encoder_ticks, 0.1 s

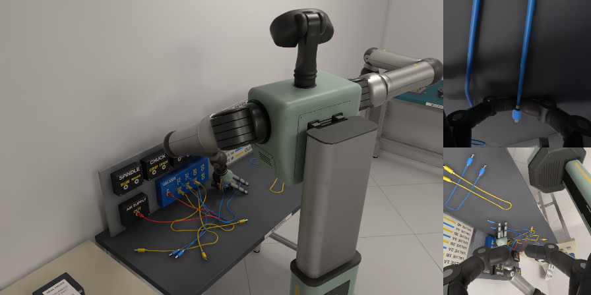R joints 67 102 -70 100 -82 39 -81, 344 -495 333, 8 57 -82, -99 14 0, 16, tips 0 -18 129, 23 101 130, 0 16 131, -23 102 129. L joints 62 11 -103 66 -37 -18 5, 573 -45 2, 26 -30 -92, 66 75 -6, 3, tips 0 12 128, 23 -103 129, 0 -8 131, -23 -102 130. Torso joints 875. Base. Camera -783 778 1077, 76 -45 -47, -52 -85 -2
2807,3205,1257,3181,1119,2488,1127,16,0,-18,129,23,101,130,0,16,131,-23,102,129,2751,2177,876,2803,1628,1843,2104,3,0,12,128,23,-103,129,0,-8,131,-23,-102,130,875,0,0,2048

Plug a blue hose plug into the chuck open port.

2807,3206,1257,3183,1119,2488,1128,16,0,-18,129,23,103,129,0,16,131,-23,102,130,2757,2186,882,2830,1616,1832,2116,0,0,9,127,23,-99,132,0,-3,127,-23,-98,133,875,0,0,2048
